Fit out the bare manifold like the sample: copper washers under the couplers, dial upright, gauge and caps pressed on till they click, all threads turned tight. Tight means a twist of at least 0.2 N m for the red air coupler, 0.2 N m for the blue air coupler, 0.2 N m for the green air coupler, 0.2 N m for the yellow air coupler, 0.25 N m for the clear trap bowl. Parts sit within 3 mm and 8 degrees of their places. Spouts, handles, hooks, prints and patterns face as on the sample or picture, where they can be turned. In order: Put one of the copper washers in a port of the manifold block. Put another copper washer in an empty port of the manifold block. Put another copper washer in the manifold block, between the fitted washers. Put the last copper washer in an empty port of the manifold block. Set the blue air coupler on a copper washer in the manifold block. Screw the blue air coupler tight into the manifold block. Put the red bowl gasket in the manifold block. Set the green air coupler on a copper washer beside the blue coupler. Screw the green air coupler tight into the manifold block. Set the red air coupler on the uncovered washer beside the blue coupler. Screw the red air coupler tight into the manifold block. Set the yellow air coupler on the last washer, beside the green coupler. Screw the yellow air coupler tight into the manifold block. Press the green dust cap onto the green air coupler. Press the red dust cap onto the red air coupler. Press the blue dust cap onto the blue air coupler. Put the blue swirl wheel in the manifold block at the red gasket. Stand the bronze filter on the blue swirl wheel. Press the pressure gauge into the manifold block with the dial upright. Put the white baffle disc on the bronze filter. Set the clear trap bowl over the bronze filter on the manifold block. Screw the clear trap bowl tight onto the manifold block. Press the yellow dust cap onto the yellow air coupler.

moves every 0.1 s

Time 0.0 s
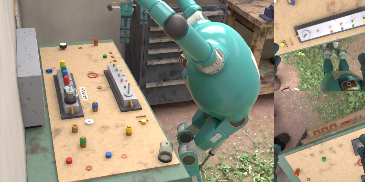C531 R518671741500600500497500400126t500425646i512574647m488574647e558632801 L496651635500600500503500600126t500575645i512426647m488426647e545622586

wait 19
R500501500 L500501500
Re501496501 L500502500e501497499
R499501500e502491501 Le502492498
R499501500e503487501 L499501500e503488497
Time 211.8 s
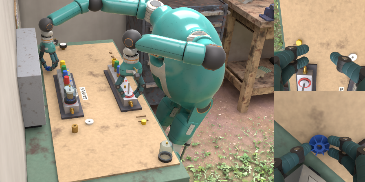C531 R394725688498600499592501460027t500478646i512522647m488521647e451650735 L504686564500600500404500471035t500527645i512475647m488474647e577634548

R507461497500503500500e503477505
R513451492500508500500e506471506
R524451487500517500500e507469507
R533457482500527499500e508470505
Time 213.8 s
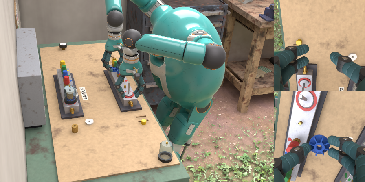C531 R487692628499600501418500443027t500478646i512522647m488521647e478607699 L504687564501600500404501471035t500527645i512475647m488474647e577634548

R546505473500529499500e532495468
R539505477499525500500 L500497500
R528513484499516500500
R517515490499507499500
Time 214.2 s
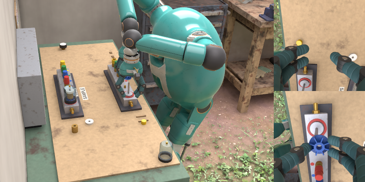C531 R502696618500600500404500471026t500478646i512522647m488521647e490606686 L504686564500600500404500471035t500527645i512475647m488474647e577634548

R507510496
R502503498500500500500
hold
hold
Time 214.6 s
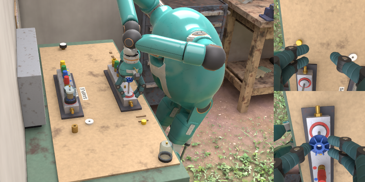C531 R503698617500600501404500471026t500478646i512522647m488521647e490607684 L504686564500600500404500471035t500527645i512475647m488474647e577634548

R500506501
R500511502
R500513502
R499512500
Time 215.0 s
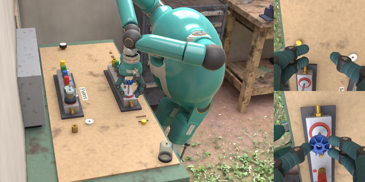C531 R503702618500600500404500471026t500478646i512522647m488521647e490609683 L504686564500600500404500471035t500527645i512475647m488474647e577634548

R499516500
R499521500e500508493
R500524500e501509492
R500522500e501509492
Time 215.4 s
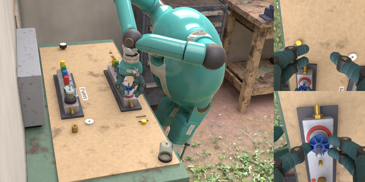C531 R503711618500600500404500471026t500478646i512522647m488521647e489612680 L504686564500600500404500471035t500527645i512475647m488474647e577634548

R500519501
R500511500499500500500
R500505500i500496499
hold
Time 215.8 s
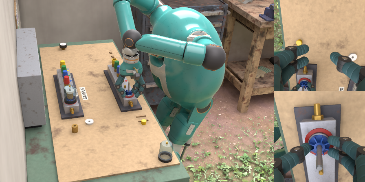C531 R503716618500600500404500471026t500478646i512522647m488521647e489615679 L504686564500600500404500471035t500527645i512475647m488474647e577634548

hold
Rt500503499i500497499m500498500 L489506499
Rt500501500i500499500m500499500 L477512497500500501500
Rt500499500i500501500m500501500 L463519495
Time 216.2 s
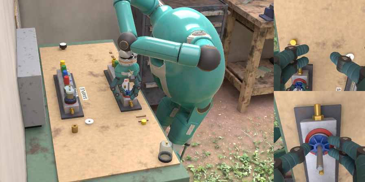C531 R503716618500600500404500471027t500478646i512522647m488522647e489615679 L497690563500600500404500471035t500527645i512475647m488474647e572635548

R499498500 L452524494
R499488500t500498500i500502500m500502500 L446528494
R498475502t500497500i500503500m500503500 L445528493
R491462512500503500500t500492500i500508500m500508500e497477521 L445528493
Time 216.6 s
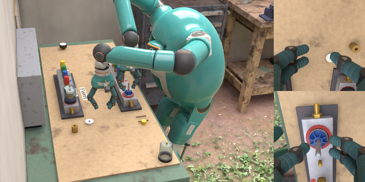C531 R502708619500600500404500472033t500475646i512524647m488524647e489612681 L474702561500600501404501471035t500527645i512475647m488474647e551642551

R482458524500507500500t500488500i500511500m500511500e493471533 L445529494
R472467536500511500500t500491500 L446530494
R465484546501514499500e473487547 L451532494
R461491549500515500500e472491550 L461524495
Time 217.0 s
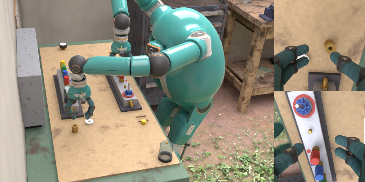C531 R490696636500600499401500489052t500465646i512534647m488534647e483602699 L452715560500600500404501471035t500527645i512475647m488474647e529651561

R460501550500516500500e478494547 L476520497
R462506550501516500500e483495546 L490511498
R462508549501515500500
R461507549500515500500e480507551 L499498499
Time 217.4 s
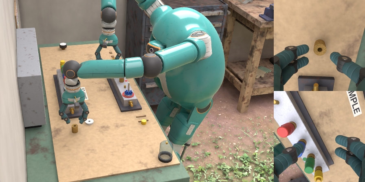C531 R474698658500600499401500513053t500465646i512534647m488534647e475600720 L448719560500600500404500471035t500527645i512475647m488474647e523655566

R461509550500516500500
R460509550501516500500e484515552
R461508548501515500500e487518552
R461508548501515500500e489523553
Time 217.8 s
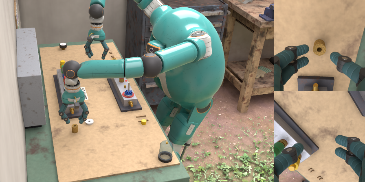C531 R458702681501600499407501536053t500465646i512534647m488534647e469607744 L448719560500600500404500471035t500527645i512475647m488474647e523655566

R461507548500515500500e493526553
R461507549500516501500e498526550
R461508549501516501500
R461508549501515500500e504522537
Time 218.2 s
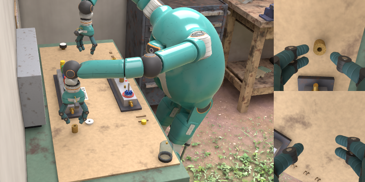C531 R441705703500600500418500557053t500465646i512534647m488534647e469618765 L448719560500600500404500471035t500527645i512475647m488474647e523655566

R460508549500515500500
R461508549500516500500
R461508549500516500500
R460508549500515501500
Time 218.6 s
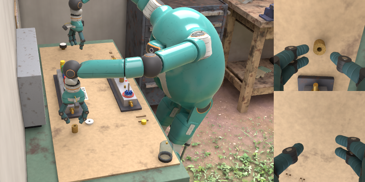C531 R425709726501600499433501575053t500465646i512534647m488534647e472625778 L448719560500600500404500471035t500527645i512475647m488474647e523655566

R461508548501515501500
R461508549501515500500
R461509548500515500500
R461510547500515501500
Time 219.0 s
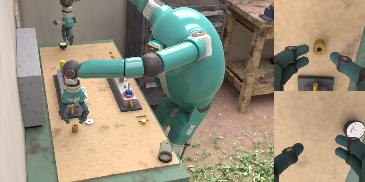C531 R409713748501600499452501588053t500465646i512534647m488534647e473631782 L448719560500600500404500471035t500527645i512475647m488474647e523655566

R464512545500515501500
R473513534501511501500
R481512523501506501500
R490507510
